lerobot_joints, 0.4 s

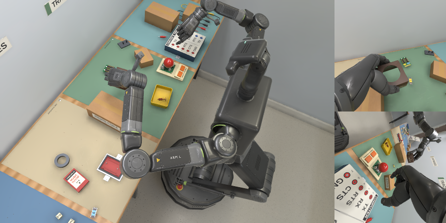R joints 95 88 -71 111 124 -68 -82, 426 -342 137, 50 4 -86, -7 100 0, 47, tips 15 4 124, 14 89 126, 6 44 74, -10 40 66, -21 40 59. L joints 104 42 -80 107 70 -67 86, 554 68 167, 6 -50 -87, -99 -12 0, 72, tips 15 -5 124, 21 -92 126, 4 -92 125, -13 -92 121, -27 -90 109. Torso joints 212. Base. Camera 186 647 1041, 11 -50 -86, -91 -40 12
{"right_j1.pos": 94.6, "right_j2.pos": 88.3, "right_j3.pos": -70.6, "right_j4.pos": 111.2, "right_j5.pos": 123.9, "right_j6.pos": -68.3, "right_j7.pos": -82.3, "right_grip.pos": 49, "right_thumb_x.pos": 15.1, "right_thumb_y.pos": 4.3, "right_thumb_z.pos": 124.4, "right_index_x.pos": 14.5, "right_index_y.pos": 89.3, "right_index_z.pos": 125.5, "right_middle_x.pos": 6.0, "right_middle_y.pos": 43.6, "right_middle_z.pos": 74.0, "right_ring_x.pos": -9.7, "right_ring_y.pos": 39.8, "right_ring_z.pos": 66.0, "right_little_x.pos": -21.4, "right_little_y.pos": 39.5, "right_little_z.pos": 59.0, "left_j1.pos": 104.1, "left_j2.pos": 42.0, "left_j3.pos": -79.7, "left_j4.pos": 106.6, "left_j5.pos": 69.8, "left_j6.pos": -66.9, "left_j7.pos": 86.1, "left_grip.pos": 75, "left_thumb_x.pos": 15.2, "left_thumb_y.pos": -4.7, "left_thumb_z.pos": 124.3, "left_index_x.pos": 20.9, "left_index_y.pos": -91.7, "left_index_z.pos": 125.6, "left_middle_x.pos": 4.2, "left_middle_y.pos": -92.1, "left_middle_z.pos": 125.3, "left_ring_x.pos": -12.6, "left_ring_y.pos": -92.4, "left_ring_z.pos": 121.5, "left_little_x.pos": -27.2, "left_little_y.pos": -90.2, "left_little_z.pos": 108.8, "t1.pos": 212.2, "forward.pos": 0.0, "left.pos": 0.0, "turn_left.pos": 0.0}

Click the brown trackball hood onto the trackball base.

{"right_j1.pos": 94.8, "right_j2.pos": 89.3, "right_j3.pos": -70.5, "right_j4.pos": 107.9, "right_j5.pos": 125.6, "right_j6.pos": -71.0, "right_j7.pos": -85.8, "right_grip.pos": 49, "right_thumb_x.pos": 15.1, "right_thumb_y.pos": 4.4, "right_thumb_z.pos": 124.4, "right_index_x.pos": 14.5, "right_index_y.pos": 89.4, "right_index_z.pos": 125.5, "right_middle_x.pos": 6.1, "right_middle_y.pos": 43.6, "right_middle_z.pos": 74.1, "right_ring_x.pos": -9.8, "right_ring_y.pos": 39.7, "right_ring_z.pos": 66.1, "right_little_x.pos": -21.2, "right_little_y.pos": 39.5, "right_little_z.pos": 58.4, "left_j1.pos": 104.1, "left_j2.pos": 29.5, "left_j3.pos": -81.8, "left_j4.pos": 110.1, "left_j5.pos": 62.6, "left_j6.pos": -71.0, "left_j7.pos": 100.9, "left_grip.pos": 60, "left_thumb_x.pos": 18.8, "left_thumb_y.pos": -63.8, "left_thumb_z.pos": 105.8, "left_index_x.pos": 20.7, "left_index_y.pos": -56.7, "left_index_z.pos": 121.6, "left_middle_x.pos": 4.8, "left_middle_y.pos": -72.1, "left_middle_z.pos": 122.3, "left_ring_x.pos": -12.2, "left_ring_y.pos": -83.6, "left_ring_z.pos": 121.7, "left_little_x.pos": -26.1, "left_little_y.pos": -89.7, "left_little_z.pos": 108.9, "t1.pos": 213.5, "forward.pos": 0.0, "left.pos": -0.1, "turn_left.pos": 0.0}
